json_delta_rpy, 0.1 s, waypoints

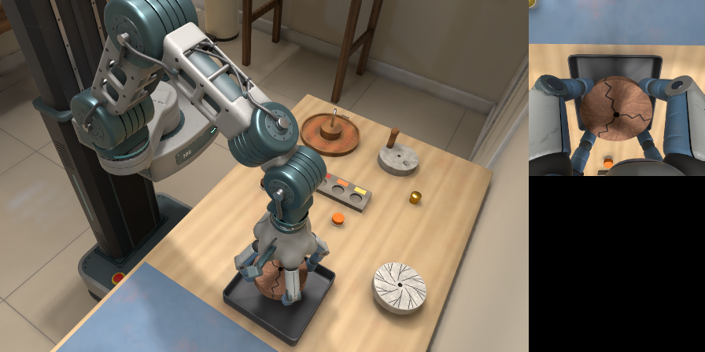R 522 -176 95, -1 0 -100, -69 73 0, 95, tips 0 -57 157, 56 0 157, 0 58 157, -59 0 157. Base. Camera 671 -549 791, -32 60 -74, 86 51 5

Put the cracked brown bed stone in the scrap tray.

{"arm": {"position": {"x": -0.1, "y": 0.7, "z": 0.9}, "rotation": {"roll": -0.1, "pitch": 0.0, "yaw": 0.1}, "grip": 0.50, "thumb": {"thumb_x": 0.0, "thumb_y": 38.8, "thumb_z": -12.4}, "index": {"index_x": -57.1, "index_y": 0.0, "index_z": -25.0}, "middle": {"middle_x": 0.0, "middle_y": -58.3, "middle_z": -24.1}, "ring": {"ring_x": 57.9, "ring_y": 0.0, "ring_z": -23.4}}, "base": {"forward": 0.3, "left": 0.0, "turn_left": 0.0}}
